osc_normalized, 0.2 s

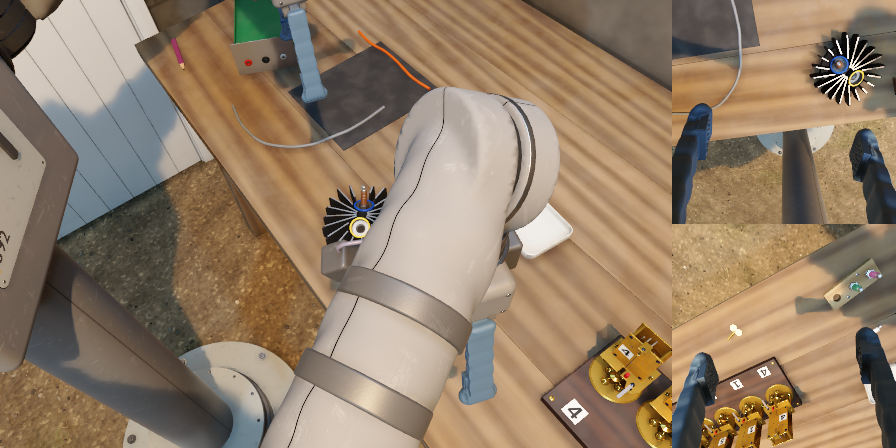R 562 -162 259, 0 0 -100, -21 98 0, 124. L 427 243 275, 0 0 -100, 21 -98 0, 124. Camera 498 -369 768, -7 56 -83, 99 -6 -12

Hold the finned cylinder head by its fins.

[0.000, 0.000, 0.000, 0.000, 0.000, 0.000, -1.00, 0.000, 0.000, 0.000, 0.000, 0.000, 0.000, -1.00]
